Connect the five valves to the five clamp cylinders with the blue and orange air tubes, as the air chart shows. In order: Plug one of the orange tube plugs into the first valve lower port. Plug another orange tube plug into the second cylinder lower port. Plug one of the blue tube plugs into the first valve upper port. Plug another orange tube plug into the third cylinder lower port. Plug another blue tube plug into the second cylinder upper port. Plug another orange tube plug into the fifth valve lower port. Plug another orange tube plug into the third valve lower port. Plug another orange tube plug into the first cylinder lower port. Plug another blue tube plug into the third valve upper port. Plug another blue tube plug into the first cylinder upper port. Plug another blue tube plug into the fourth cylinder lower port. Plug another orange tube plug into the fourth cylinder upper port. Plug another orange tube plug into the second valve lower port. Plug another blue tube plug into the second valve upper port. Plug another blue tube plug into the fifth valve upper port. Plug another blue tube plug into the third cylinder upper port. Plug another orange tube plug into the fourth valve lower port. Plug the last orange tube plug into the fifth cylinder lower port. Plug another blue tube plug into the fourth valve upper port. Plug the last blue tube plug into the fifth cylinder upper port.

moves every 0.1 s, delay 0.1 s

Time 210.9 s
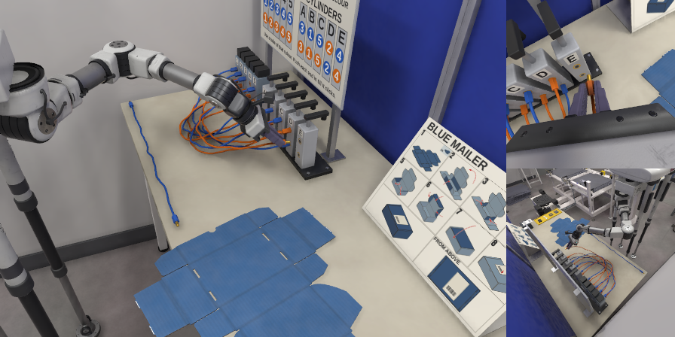C540 R523685496569571510514500401014e407641540

R506527505501488500500
R506526505501489500500
R505523504500491500500
R504517504500493500500
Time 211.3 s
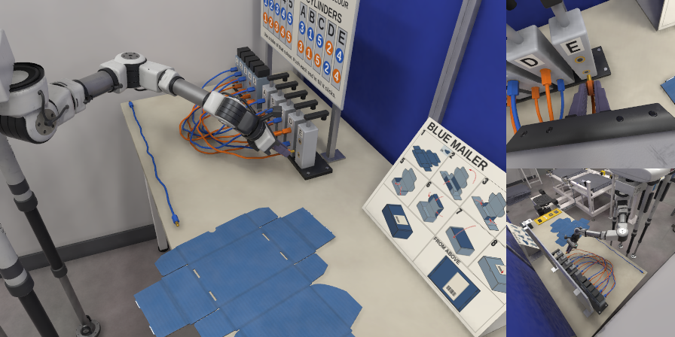C540 R527697498566571522532500405014e413648536

R502509502500496500500
hold
hold
hold
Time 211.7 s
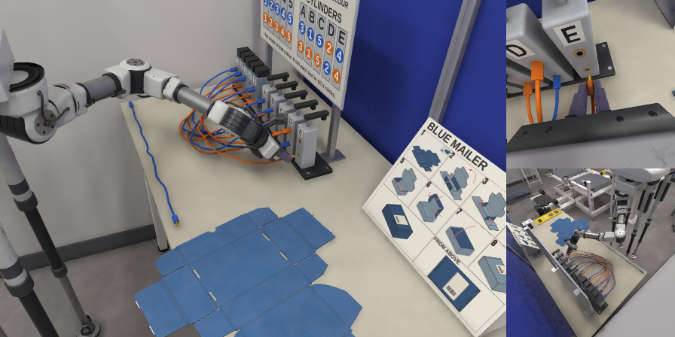C540 R528701499565571526538500407014e415651535

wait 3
R503500502
R507500504
R508500504
R508500503
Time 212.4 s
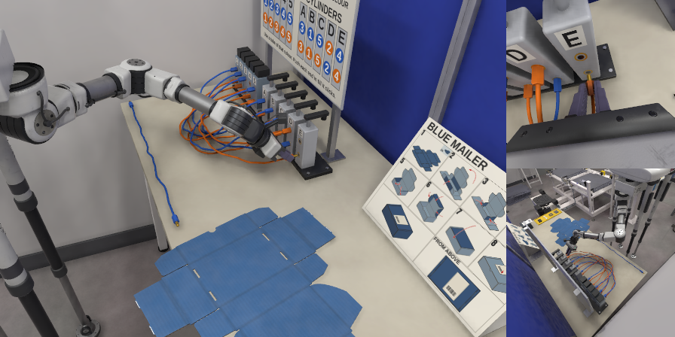C540 R530701500565572526538500407014e416651534

R508499503
R508499504500500499500
R509500504
R509500504
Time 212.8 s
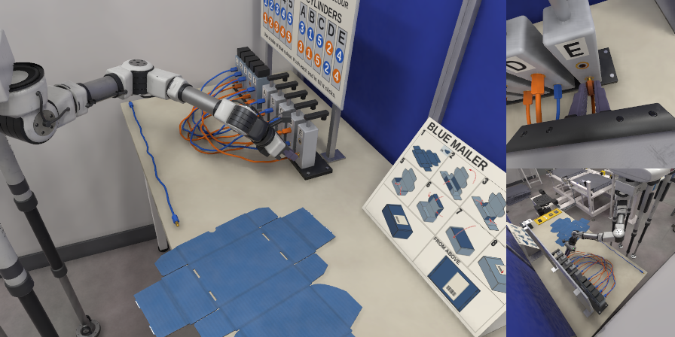C540 R532701502565572526538500407014e417651533

R509500504
R509500504501500499500
hold
R506500502
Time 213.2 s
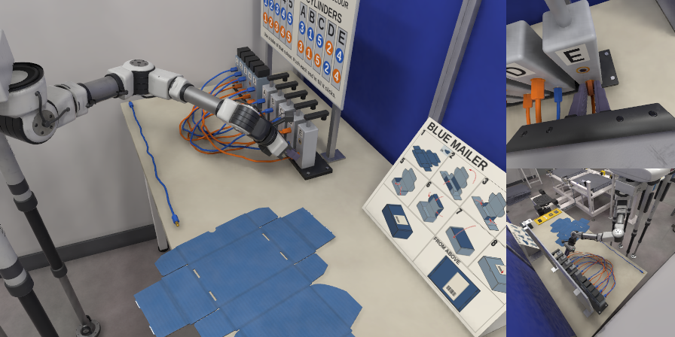C540 R534701502564572527538500408014e418651533

R502500501
R499500500
R498500499
hold
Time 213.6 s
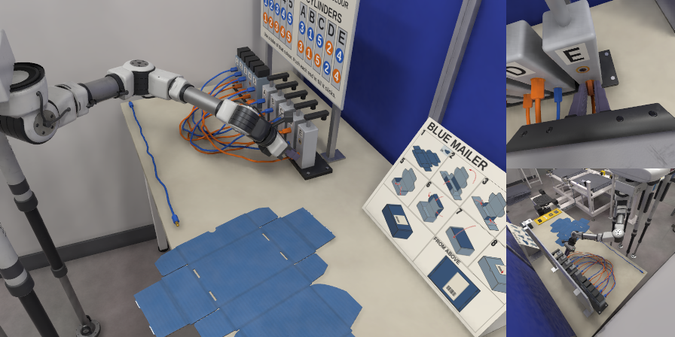C540 R534701502565571527538500407014e418651533

hold
R499500499500500500515
R499500499500500500508
hold
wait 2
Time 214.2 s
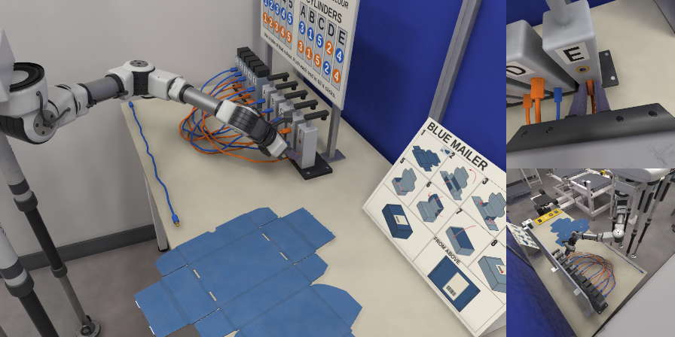C540 R534701502565571527538500407021e418652533

hold
hold
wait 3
R495489499500497500500
R489477497500494500500
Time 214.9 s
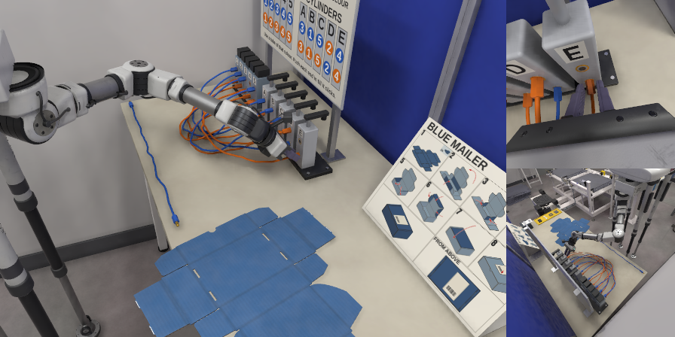C540 R533701502565571527538500407022e418652533

R483464495500491500500e500480503
R476458497500488500500e501476502
R466464506500486500500e489480508
R457476517500485500500
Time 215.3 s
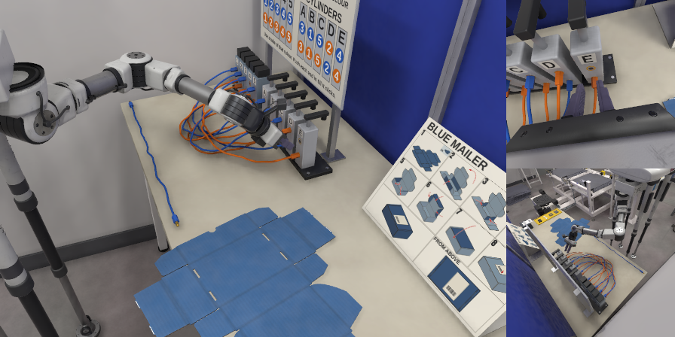C540 R526687501561571535550500413022e417644534

R453491527500486501500
R452502532500487501500
R452506535500488501500
R451507535500488500500
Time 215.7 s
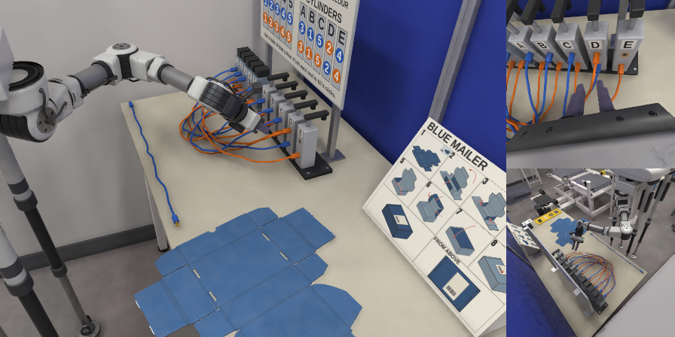C540 R507682511553571547566500425022e405642540

R450507535500488500500
R451507534500488501500
R451507534500488501500
R451507534500488500500
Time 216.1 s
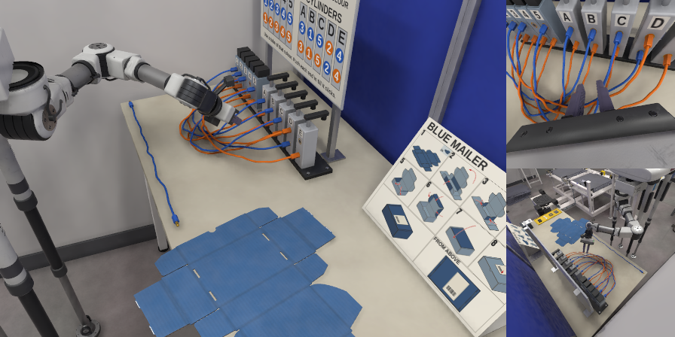C540 R486684526544571555578500437022e386644545

R451506534500488501500
R451506534500488501500e453498499
R452506534500488500500
R452506534500488500500
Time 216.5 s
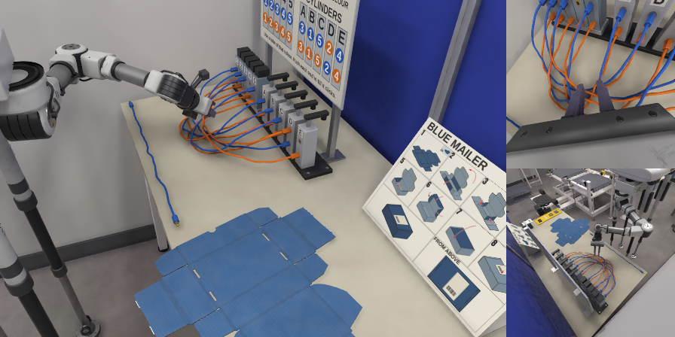C540 R465687541534571562588500452022e365645546

R451506533500488501500
R451506533500488501500
R451506533500488500500
R451506532500488500500
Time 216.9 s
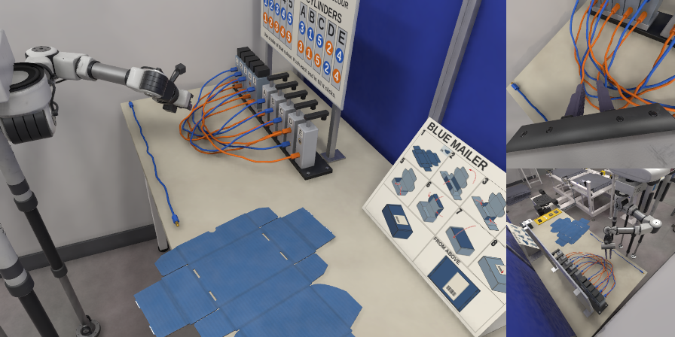C540 R444689555522571567595500468022e345645542

R451506532500488500500
R451506532500488501500e465496482
R451506533500488500500
R451505533500488500500
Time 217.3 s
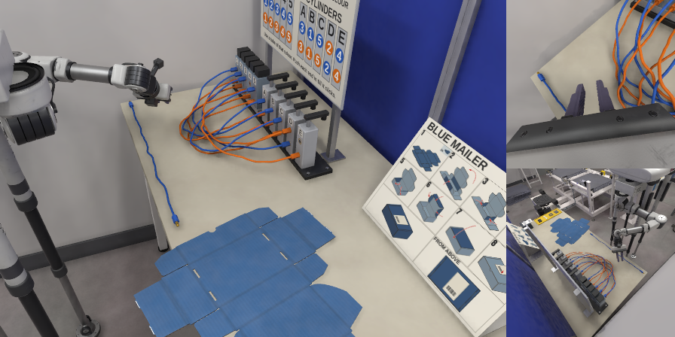C540 R423692570510571569599500485022e327645535

R451505532500488500500
R453506531500488501500
R458511527501486500500
R465515521501483500500
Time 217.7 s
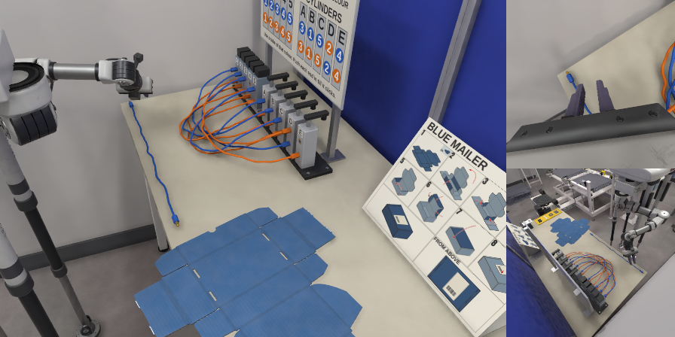C540 R402694584497571570600500503022e315645526

R477520512500482500500
R489523505500482500500
R496520501501485501500e516511511
R498514499500489501500e513501510
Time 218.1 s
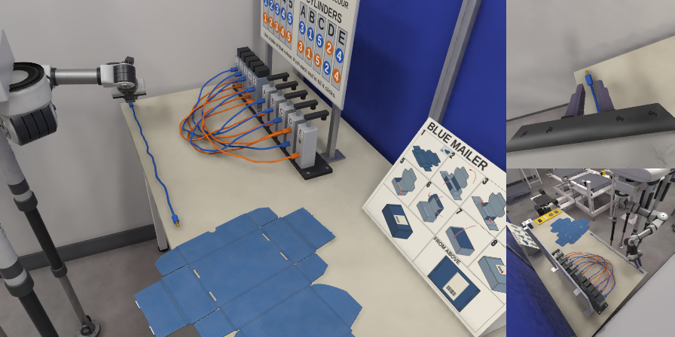C540 R392703590480571567596500529022e317651527

R499507499500494500500e509496507
hold
hold
hold
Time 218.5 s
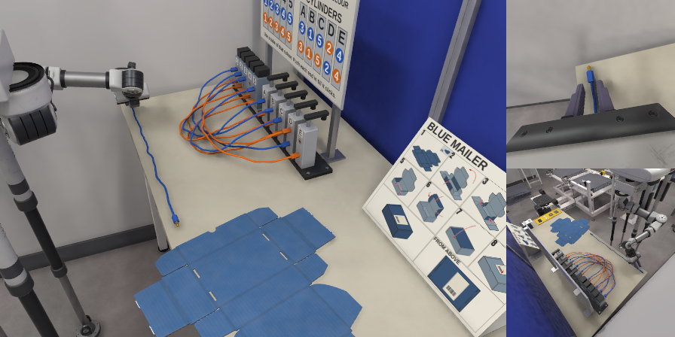C540 R391707590473571565592500539022e321651530

hold
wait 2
R497503508
R494506515
R493509516
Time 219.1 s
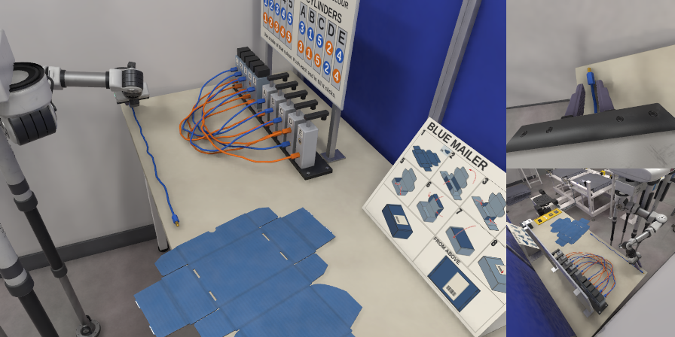C540 R390707592473571565592500539022e320651529

R494511514
R496511510
R498509505
R499506502
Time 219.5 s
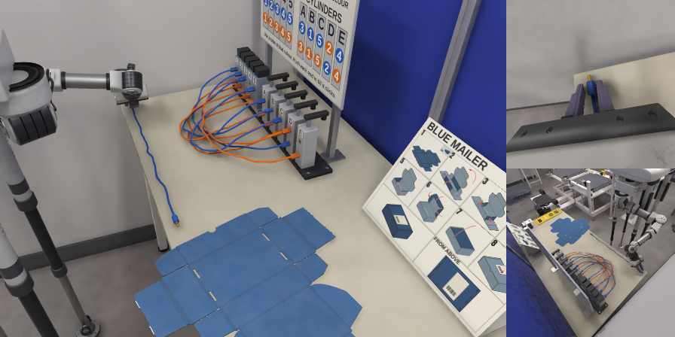C540 R388712597473571565592500539022e321653529

hold
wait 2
R500500500500500500478
hold
hold
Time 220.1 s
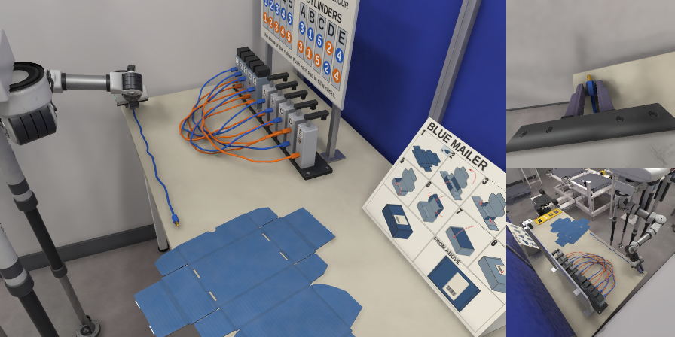C540 R388713598473571565592500539022e321654529

hold
hold
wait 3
R501488500500503500500
R501475500500505500500
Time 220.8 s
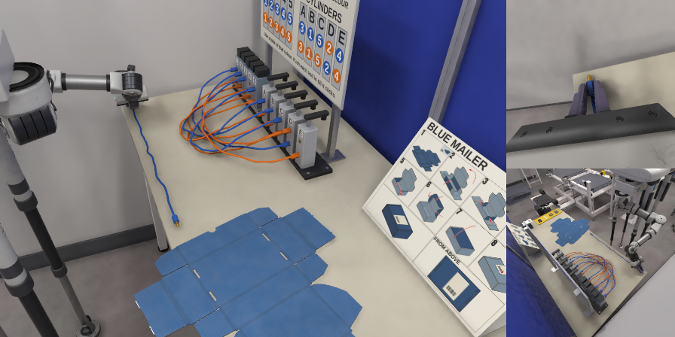C540 R388713598473571565592500538014e321654529

R501461500500507500500
R503453500500509500500
R510450500500512500500
R521454499500515500500
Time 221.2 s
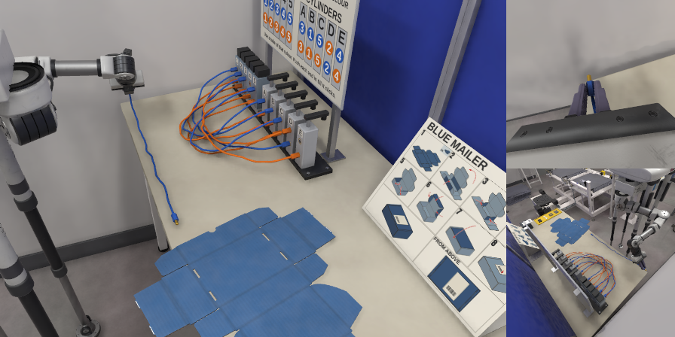C540 R389695598481571568596500527014e316645527

R535469498500517500500
R548485497500518500500
R555494496500519500500e521495516
R557497496500519500500e522497516
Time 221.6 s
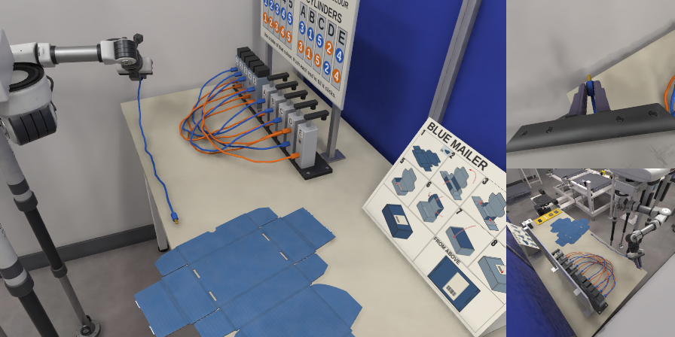C540 R406684596499571571600500501014e318638529

R557498495500519499500e525499516
R557498495500519499500e525499516
R557498495500519500500
R557498494500519500500
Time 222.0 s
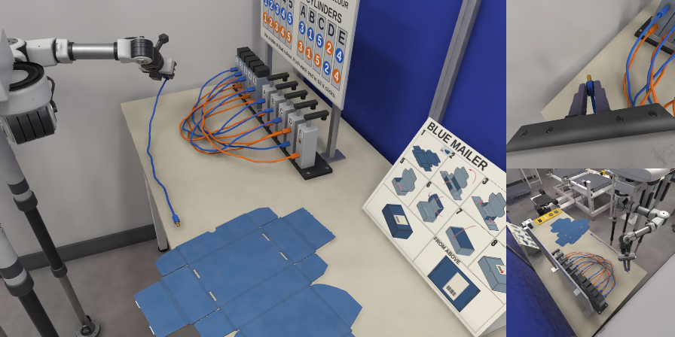C540 R431683594519571568596500473014e329636536

R557497494500519499500
R556497494500519499500
R556497494500519500500
R557497493500519500500
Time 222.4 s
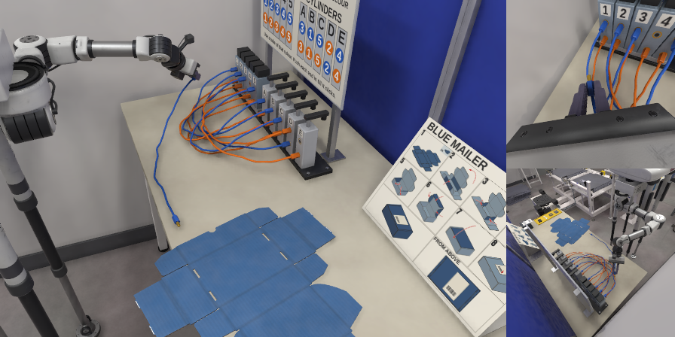C540 R455682591537571560585500447014e342637542

R556498493500519499500
R553499494500519499500
R545503496500519500500e527499505
R536507498500519500500e522500504
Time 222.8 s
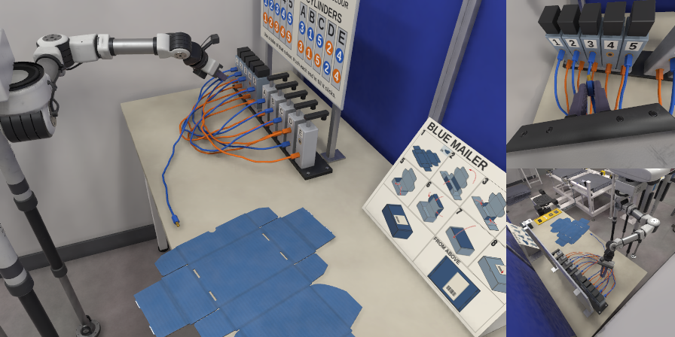C540 R479681588552571547567500426014e357637546

R526513500500519499500
R519516502499518499500
R512515502499514500500
R508511502500510500500
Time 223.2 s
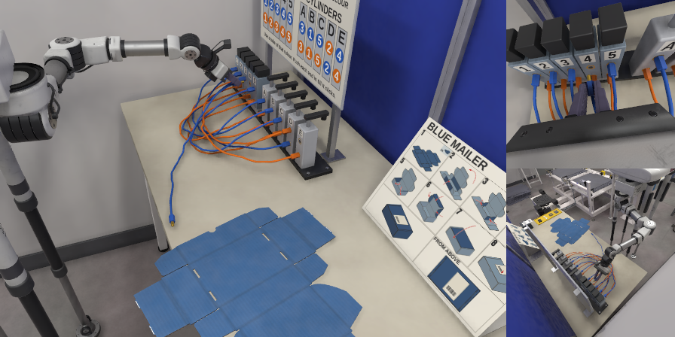C540 R490687588563571531545500410014e365640547

R504506501500506500500
hold
hold
hold
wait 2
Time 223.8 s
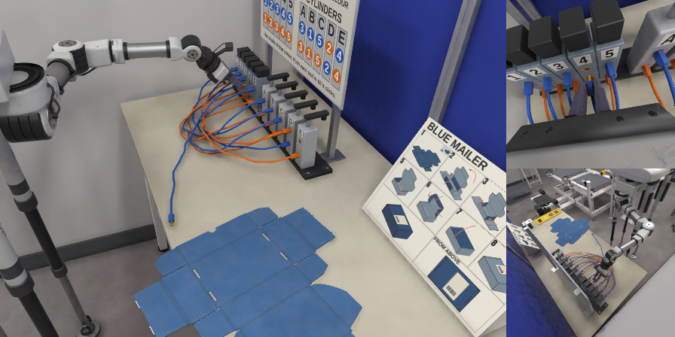C540 R491689589565571527538500407014e366642547

hold
R504499502501500499500
R508499504
R508500504501501499500
R507500504
R507499504
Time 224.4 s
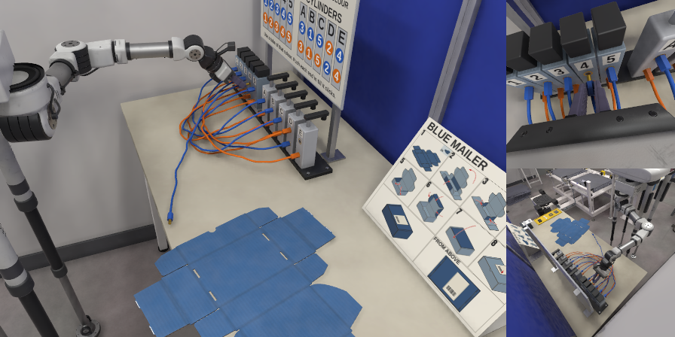C540 R493689590566570527537500407014e368643547

R509499503
R509500504
R509499504
R509500504
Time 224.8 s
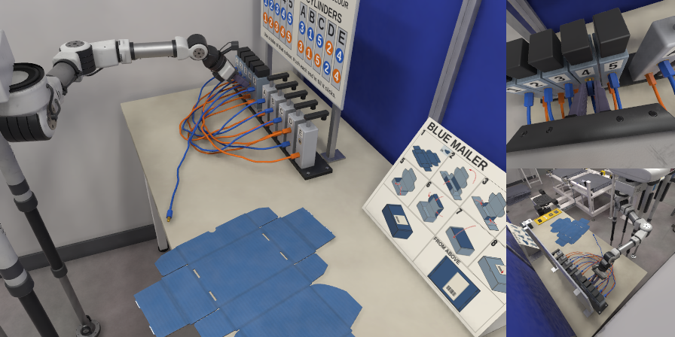C540 R496689591566570526537500407014e372643547

R508500504
hold
hold
R502500501
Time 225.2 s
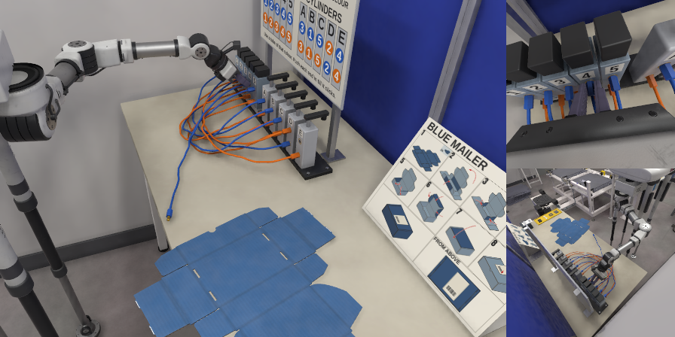C540 R497689591565571526537500407014e373643547

R498500500
hold
hold
R498499499500500500514
R498499499500500500508
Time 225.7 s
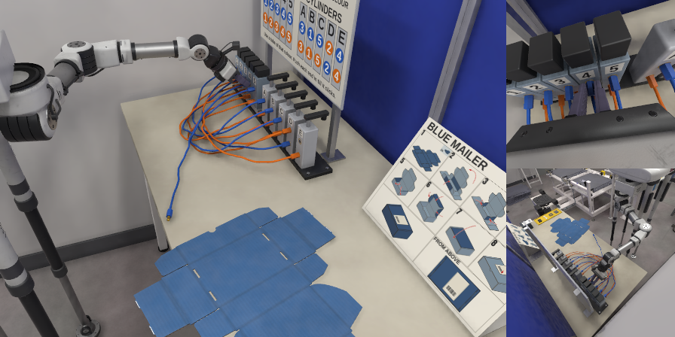C540 R497689591566570527537500407014e372643547

hold
hold
hold
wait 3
R500500500
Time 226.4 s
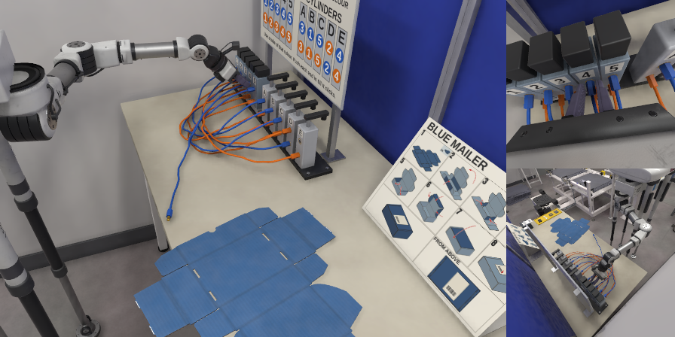C540 R497689591566570527537500407022e372643547

hold
hold
hold
R493493497500504500500
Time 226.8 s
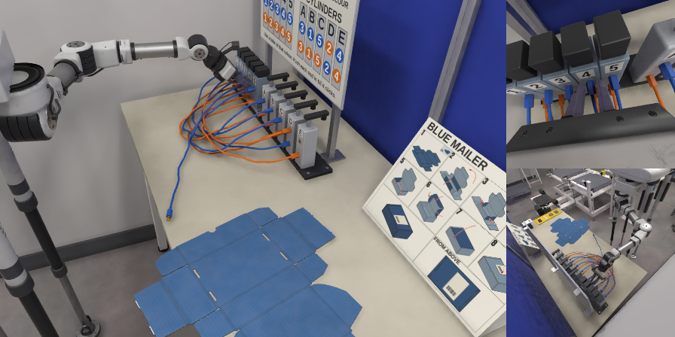C540 R497689591566570527537500407022e372643547

R487486492500510500500
R481481485500515500500
R478481477500518500500
R478488465499519501500
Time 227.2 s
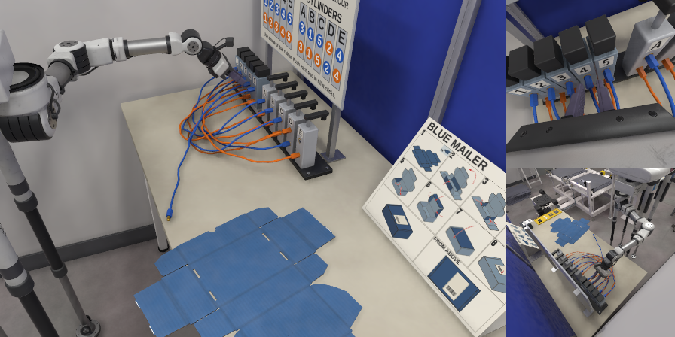C540 R492684588569570518525501403022e366642547

R480497454499519501500
R482504447500519500500
R483506444500518500500
R483508442499518501500
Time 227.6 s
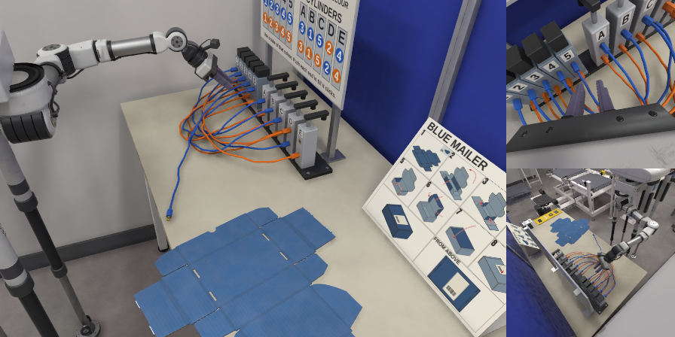C540 R483681570572570499498501400022e354645545

R483508441499518501500
R482509441499518500500
R482509442499518500500
R482508442499519501500
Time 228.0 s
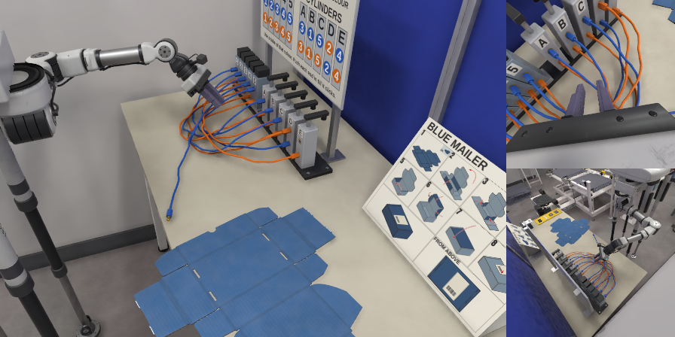C540 R475684545569570481472501404022e346650542

R482508442499519501500
R481509442500518501500
R481508442500518500500
R481508442499518501500
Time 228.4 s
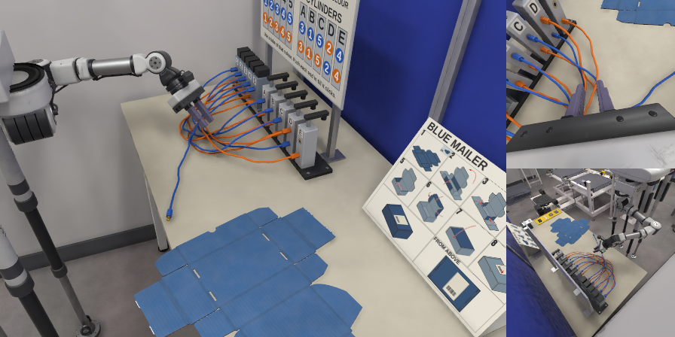C540 R467687521561570463448501415022e341654540

R481508443499518501500
R481508443499518501500
R481508443500518500500
R481508443500518500500
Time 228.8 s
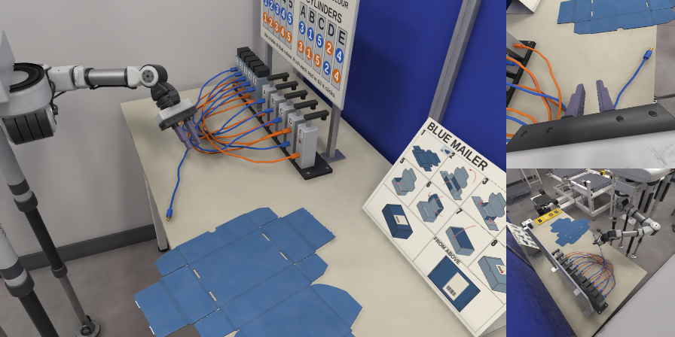C540 R459690496549570448427500432022e341658539

R481508444499518501500
R481508448499518501500
R482509453500518500500
R486513465500519500500
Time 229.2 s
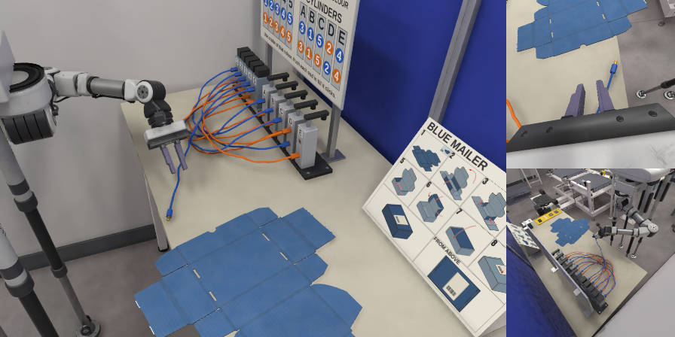C540 R450693472533570437412500453022e346660540

R491516478500520500500
R494519490500520500500
R496520496500518500500
R497517499500515501500
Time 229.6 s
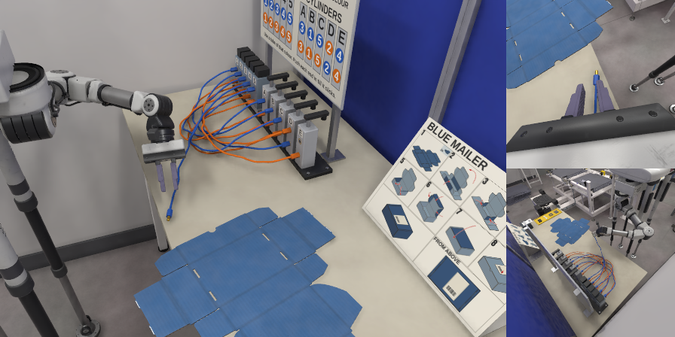C540 R445700461514571431402501481022e356664541

R498512500500511501500
R499507501500506500500
hold
hold
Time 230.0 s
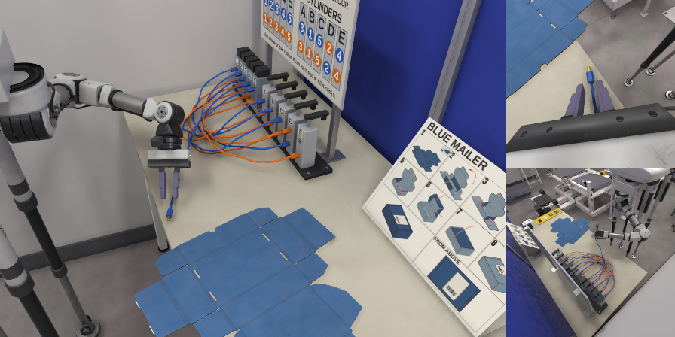C540 R444706461502570429400500498022e362666542

hold
hold
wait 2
R501503492
R501506484
